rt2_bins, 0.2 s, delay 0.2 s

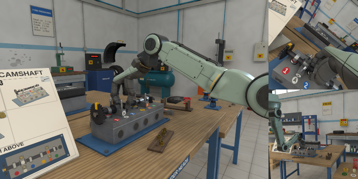R 585 179 965, 5 2 -100, 94 35 6, 20, tips 19 37 148, 31 75 150, 8 78 150, -14 51 67. Camera 11 483 1138, 84 -52 -17, -53 -85 -1

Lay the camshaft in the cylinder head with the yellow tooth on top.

0 128 128 128 128 128 128 210 128 113 132 129 135 130 128 137 132 128 128 128
